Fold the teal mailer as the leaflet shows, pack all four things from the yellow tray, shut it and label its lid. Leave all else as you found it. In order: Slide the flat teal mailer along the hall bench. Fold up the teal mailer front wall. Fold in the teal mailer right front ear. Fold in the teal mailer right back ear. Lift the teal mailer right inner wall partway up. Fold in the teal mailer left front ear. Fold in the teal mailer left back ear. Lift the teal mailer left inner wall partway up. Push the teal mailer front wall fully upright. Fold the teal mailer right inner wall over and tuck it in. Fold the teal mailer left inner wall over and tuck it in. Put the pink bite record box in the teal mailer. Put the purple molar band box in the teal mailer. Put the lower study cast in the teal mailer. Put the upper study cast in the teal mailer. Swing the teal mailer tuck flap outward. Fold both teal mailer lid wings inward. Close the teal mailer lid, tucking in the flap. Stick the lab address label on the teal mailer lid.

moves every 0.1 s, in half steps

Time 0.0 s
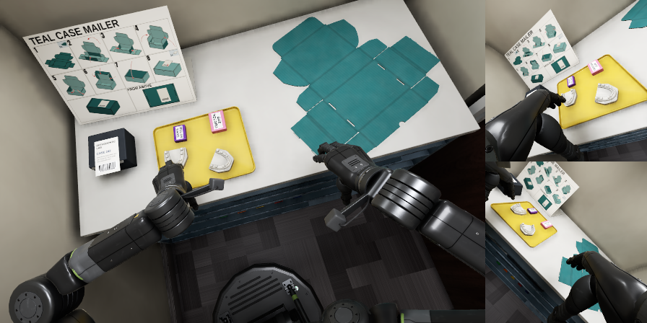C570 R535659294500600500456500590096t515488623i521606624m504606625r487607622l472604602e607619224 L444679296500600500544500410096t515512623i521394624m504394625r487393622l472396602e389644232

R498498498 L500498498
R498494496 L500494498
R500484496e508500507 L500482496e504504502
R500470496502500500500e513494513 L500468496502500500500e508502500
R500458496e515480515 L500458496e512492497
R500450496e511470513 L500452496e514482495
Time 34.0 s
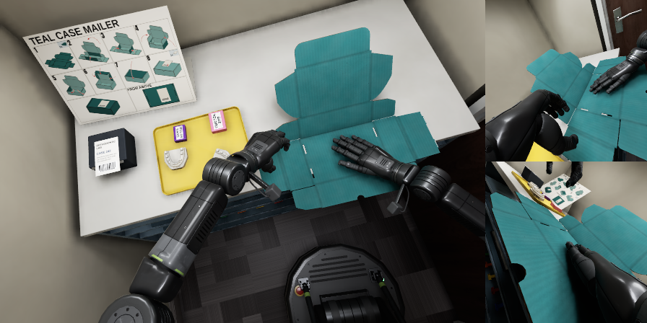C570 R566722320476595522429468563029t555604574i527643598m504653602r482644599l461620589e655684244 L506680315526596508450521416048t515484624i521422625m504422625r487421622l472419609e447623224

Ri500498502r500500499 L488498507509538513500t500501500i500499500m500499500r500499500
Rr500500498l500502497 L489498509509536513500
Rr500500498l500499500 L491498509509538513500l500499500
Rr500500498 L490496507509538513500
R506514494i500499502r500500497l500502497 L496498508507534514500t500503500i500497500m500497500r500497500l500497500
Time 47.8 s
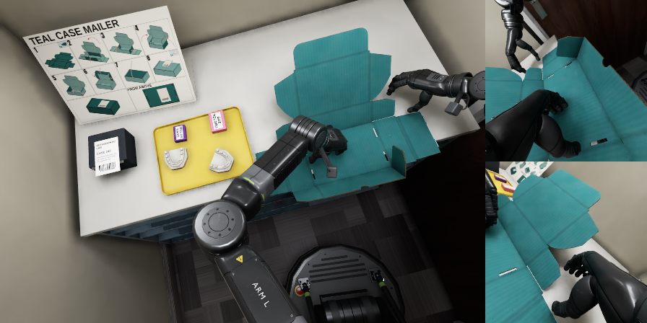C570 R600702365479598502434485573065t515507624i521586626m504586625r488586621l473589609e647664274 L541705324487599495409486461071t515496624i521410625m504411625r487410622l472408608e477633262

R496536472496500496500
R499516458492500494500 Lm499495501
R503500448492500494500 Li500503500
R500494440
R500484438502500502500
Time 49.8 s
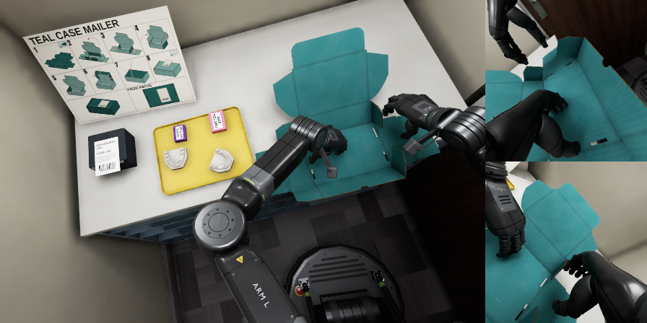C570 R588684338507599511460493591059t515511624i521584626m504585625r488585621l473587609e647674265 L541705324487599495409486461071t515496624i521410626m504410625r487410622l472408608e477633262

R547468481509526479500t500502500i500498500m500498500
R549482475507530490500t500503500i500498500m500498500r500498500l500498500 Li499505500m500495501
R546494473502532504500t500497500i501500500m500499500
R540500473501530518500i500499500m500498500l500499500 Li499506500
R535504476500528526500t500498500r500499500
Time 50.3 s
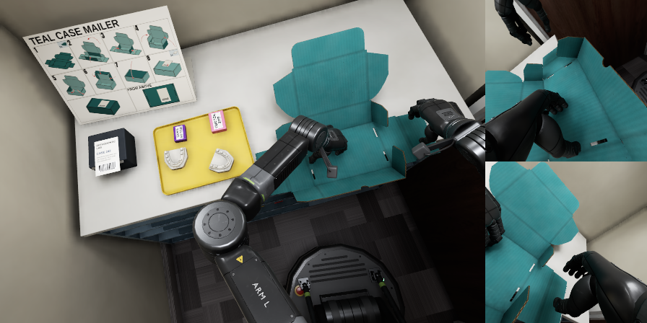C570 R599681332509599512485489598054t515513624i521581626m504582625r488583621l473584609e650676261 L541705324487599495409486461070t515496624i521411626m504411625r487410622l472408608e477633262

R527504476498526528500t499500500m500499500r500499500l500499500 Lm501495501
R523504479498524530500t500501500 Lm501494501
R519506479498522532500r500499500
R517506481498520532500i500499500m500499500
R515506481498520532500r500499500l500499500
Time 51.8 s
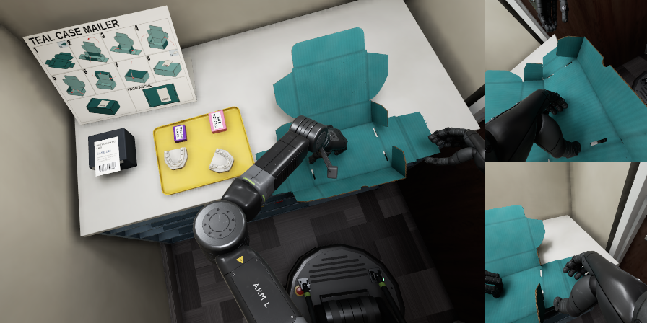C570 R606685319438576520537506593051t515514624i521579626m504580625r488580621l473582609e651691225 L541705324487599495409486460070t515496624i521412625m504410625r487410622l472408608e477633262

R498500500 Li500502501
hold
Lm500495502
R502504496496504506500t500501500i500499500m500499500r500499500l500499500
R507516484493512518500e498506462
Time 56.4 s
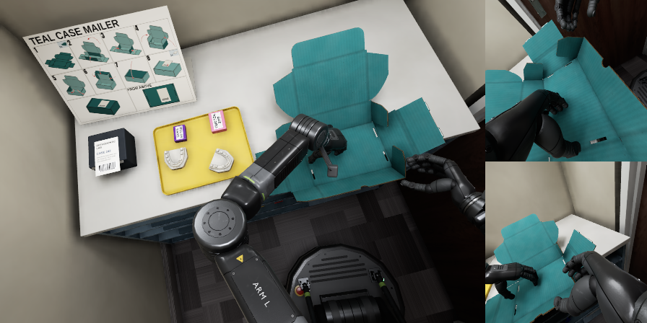C570 R588682303424559529542510590050t515514624i521579626m504580625r488580621l473582609e664688214 L540703324486599494409485461071t515496624i521411626m504409626r487410622l472408608e477632262

R486468497496490472500t500498500i500502500m500502500r500502500l500502500 L483418489505494488500m501501500
R486470497496490470500t500495500i500505500m500505500r500505500l500503500 L476408475509488481500m500502499
R484470497496488470500t500498500i500502500m500502500r500502500 L474412466513482477500t500498500i500501500m500502499r500501500l500502501
R484472499496484468500t500494500i500505500m500505500r500505500l501502500 L478424461513476479500t500495500m500500499
R484478503496480466500t500498500i499502500m500502500r500502500l500502500 L483438457511470481500t501490500i500504500m500501500r500503500l500503501e438472434
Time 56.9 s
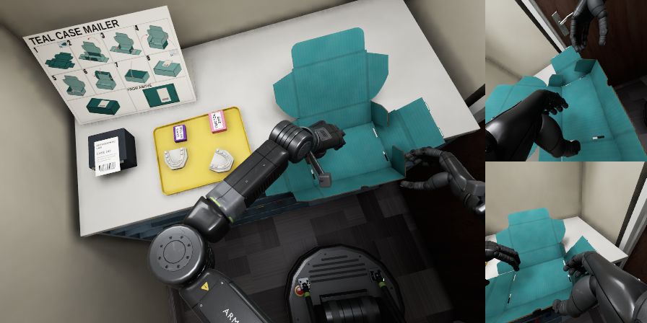C570 R584676302440577519533503594061t515509625i521585626m504585625r488586621l473587609e659687233 L535683318502600503415503447067t515493624i521412626m504411625r487411622l472410609e462625251

R485488511496478466500t500496500i499504500m500504500r500504500l500503500 L489452451509468483500t500497500i500501500r500502500
R485496515496474468500t500497500l500504499 L490462442509468485500t500502500i500501500m500503500l500501500
R487500517496470472500 L492486430509470487500
R487500519496468474500i500502500m500502500r500502500 L493510420507470490500
R489502521497468476500m500501500r500501500e505468556 L495538420506474492500
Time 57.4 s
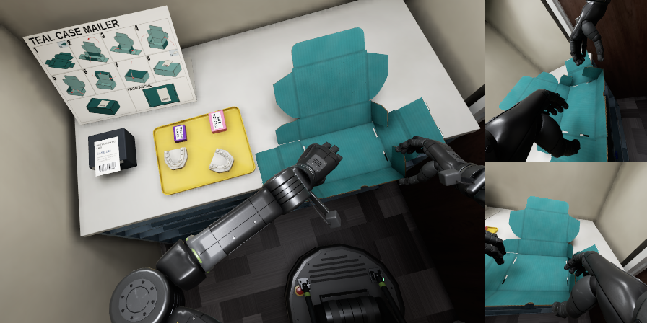C570 R581676306459591503509500600068t515505625i521589626m504589625r488589621l473591609e656681250 L533679302512599513433517427064t515493624i521413626m504413625r487413622l472411609e450623233

R489504523499466478500t500499500m500501500r500501500l500501500 L498558428506480494500
R490506527499464480500 L500578436504486496500
R490506527499464482500r500501500 L501580446504490498500
R490506529499464482500 L502552466
R490506529499464482500t500499500m500501500 L501520488
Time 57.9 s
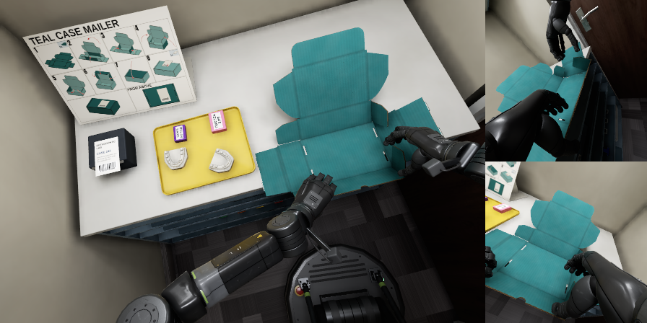C570 R579678313477597492478503598069t515505625i521589626m504589625r488590622l473592608e656673262 L533695289513598517441522422064t515493624i521413626m504414625r487413622l472411609e448633221

R490508531499464482500
R490510531499464482500
R488510531499464482500
R486512531499464482500i500501500l500501500
R486514533499464484500 L500498498
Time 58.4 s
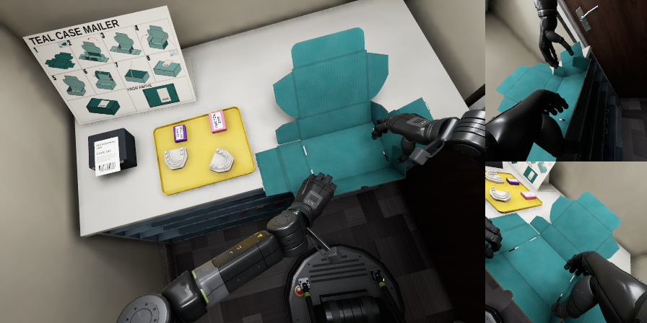C570 R576681320497599486449511586071t515504625i521590626m504590625r488590621l473592608e653666271 L533695289513598517441521422064t515493624i521413626m504414625r487413622l472411609e448633221

R486518531497464484500
R488532529499466486500
R491546525499472488500
R497554514500482494500
R500554504
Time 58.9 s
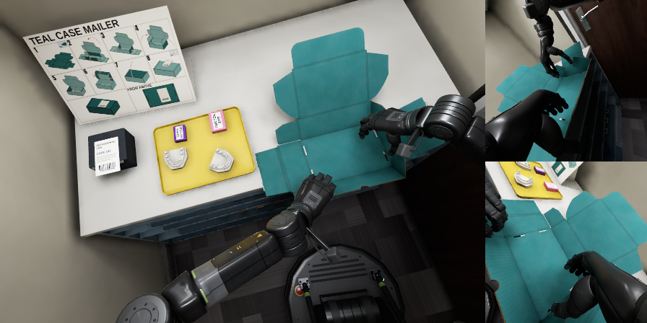C570 R574691327510598485432518571071t515504625i521590626m504590625r488590621l473591608e648662276 L532695289513598517441521422064t515493624i521413626m504414625r487413622l472411609e448633221

R502558498
R502558498
R502556498
R504552498
R506542496
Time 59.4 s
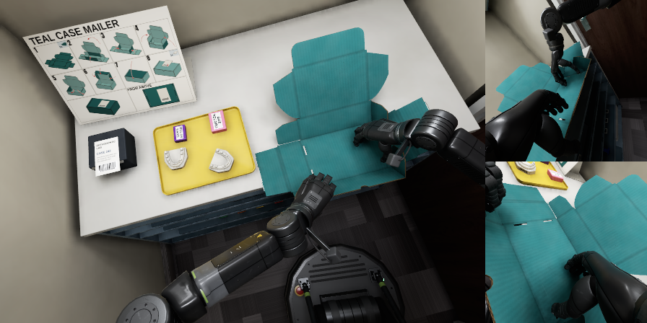C570 R574705327509599485432517571070t515504625i521589626m504589625r488590621l473591608e648667271 L532695289513598517441521422064t515493624i521413626m504414625r487413622l472411609e448633221

R508530494
R511528489
Rm500503501
Ri501501500
hold
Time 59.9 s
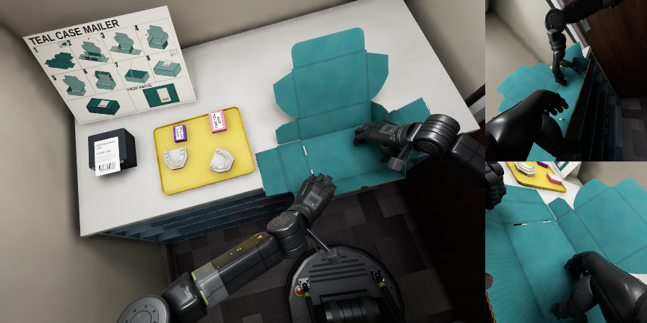C570 R574706326506599488432513572071t515504625i521590625m504590624r488590621l473591608e650668270 L533695289513598517441521422064t515493624i521413626m504414625r487413622l472411609e448633221

hold
hold
Rm500503502
L502500504
L502500506
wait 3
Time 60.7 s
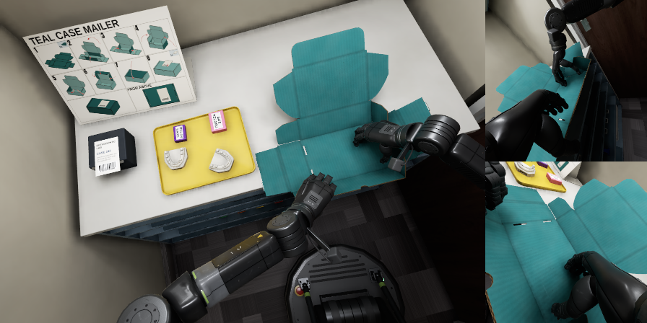C570 R574706326506599489432513572071t515504625i521590625m504590625r488590621l473591608e650668270 L533695289513598517441521422064t515493624i521413626m504414625r487413622l472411609e448633221

L495526516500502500500
Ri501500500 L490548531500504500500
Rm500504503 L489548547498506500500
L488524559
L490492563
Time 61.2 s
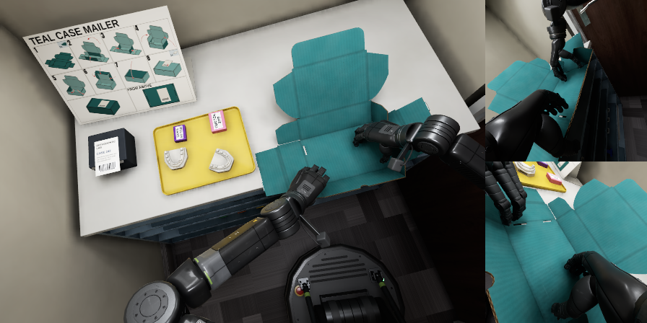C570 R574706326507599489432513572071t515504625i521590625m504589625r488590621l473591608e650668270 L530703297514598516439521424065t515493624i521413626m504414625r487413622l472411609e450635227

L496468558e506468540
L511458555
L529462552
Rm500506503 L549472545t500498501
L562482534500498502500
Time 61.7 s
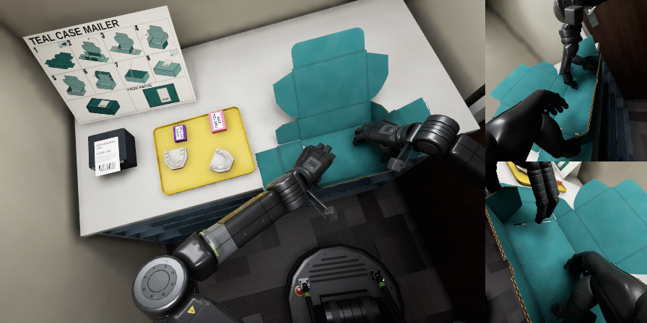C570 R574706326507599489432513572071t515504625i522590625m504589625r488590621l473591608e650668270 L536695311513598516439521424068t514496624i521413626m504414625r487413622l472411609e454630238

L569498518500490500500t501495501
L566512504500482500500t502494500
Ri499500500m500507502 L560528492502476500500
L549536487502476500500
Rm500507502 L529528488500484500500t502498500
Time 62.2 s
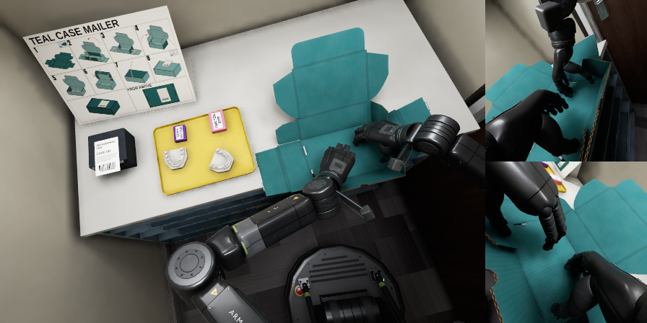C570 R574706326507599489432513572071t515504625i521590625m504589625r488590621l473591608e650668270 L550699311510598518452521415062t513490624i521413626m504414625r487413622l472411609e464644244

Rm500507503 L512512495t503499500
Rm500507503 L502504498t504501500
hold
Rm500508503 Lt504502501
L491484511498498498500t505503501
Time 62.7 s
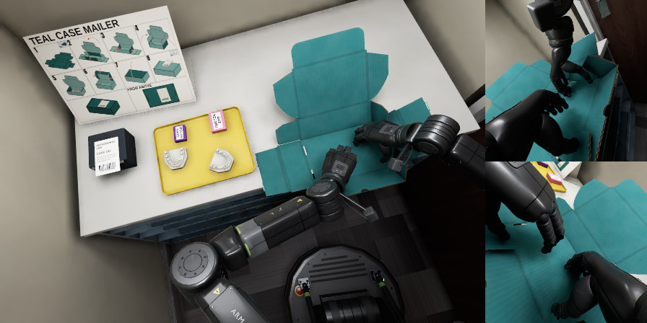C570 R574705326507599489432513572071t515504625i521590625m504589625r488590621l473591608e650668270 L550700310510598518452521415061t514489624i521413626m504414625r487413622l472411609e465646244

L472452528496496498500t505504501
Rm500509502 L449426545494494498500t503504500e475432510
L435424550494494498500t500502500
L425434547494492496500t498500499
L418448541496490494500t497499499
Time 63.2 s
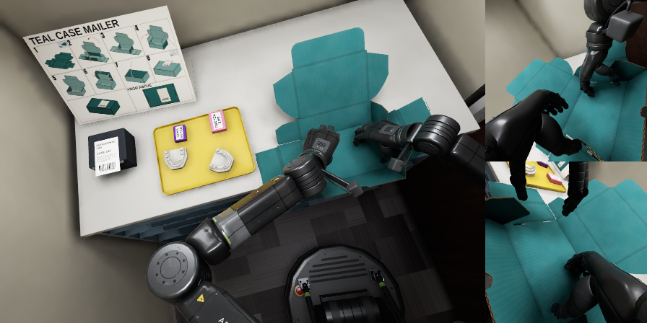C570 R574705326507599489432513572071t515504625i521590625m504590625r488590621l473591608e650668270 L536684320511598514458517411064t517493625i521413626m504414625r487413622l472411609e459632244

L410462542498488494500
L404482542498486494500
Rm500509502 L404498542496486494500
L405510544496488492500
L407520548496488492500e494490492
